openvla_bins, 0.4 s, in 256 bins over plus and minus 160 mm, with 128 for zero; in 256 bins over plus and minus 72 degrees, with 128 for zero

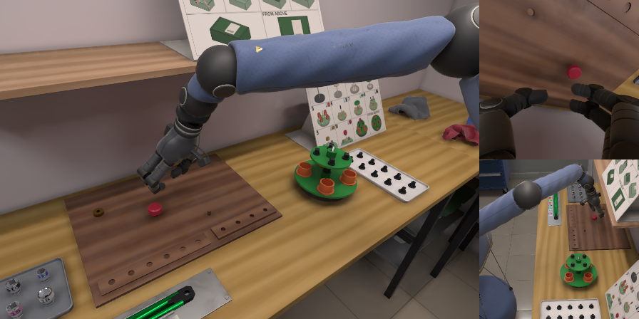R -191 53 764, -41 67 61, -58 33 -75, 36, tips 0 -30 158, 15 29 161, -15 28 160. Base. Camera 574, 6 -83 -55

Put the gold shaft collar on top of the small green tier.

55 145 117 132 126 136 60 128 128 128 128 128 128 128 128 128 128 128 128
